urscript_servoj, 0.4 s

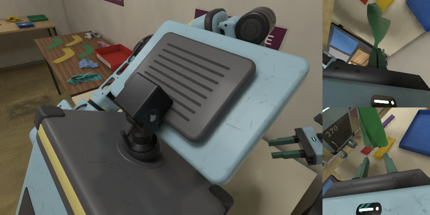R joints 118 34 -79 62 146 -101 -87, 542 -155 248, -51 72 -47, 81 58 1, 41. L joints 150 6 -75 76 114 -101 -170, 456 -51 411, 8 -19 -98, 93 37 0, 2. Torso joints 363. Base. Camera 0 -194 714, 53 58 -62, 75 -66 2
servoj([2.0603, 0.6006, -1.3765, 1.0808, 2.5528, -1.7650, -1.5257]) # right
rq_move(160) # right
servoj([2.6144, 0.1032, -1.3160, 1.3185, 1.9870, -1.7574, -2.9712]) # left
rq_move(251) # left
set_torso([0.363])
set_base([0.000, 0.000, 0.0000])

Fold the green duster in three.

servoj([2.0485, 0.5950, -1.3753, 1.0944, 2.5572, -1.7637, -1.5237]) # right
servoj([2.6141, 0.1035, -1.3158, 1.3183, 1.9873, -1.7576, -2.9725]) # left
rq_move(248) # left
